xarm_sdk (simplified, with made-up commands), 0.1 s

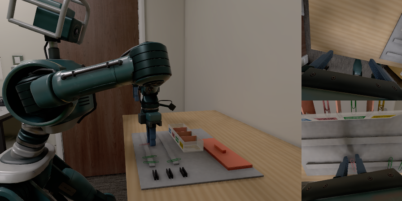R 371 -62 21, 1 0 -100, 19 -98 1, 22. L 344 282 146, 0 0 -100, 0 -100 0, 110. Base. Camera 258 -800 305, 15 98 -16, 99 -16 -2
right.set_servo_cartesian([370.7, -62.2, 21.5, 179.7, -0.3, 10.7])
right.set_gripper_position(173)
left.set_servo_cartesian([343.9, 281.8, 146.3, 180.0, 0.0, 0.0])
left.set_gripper_position(850)
base.move(0.0, 0.0, 0.0)

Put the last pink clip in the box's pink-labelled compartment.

right.set_servo_cartesian([370.6, -62.2, 21.7, 179.7, -0.3, 10.7])
right.set_gripper_position(64)
left.set_servo_cartesian([343.9, 281.9, 146.0, 180.0, 0.0, 0.0])
base.move(-0.2, -0.1, 0.0)
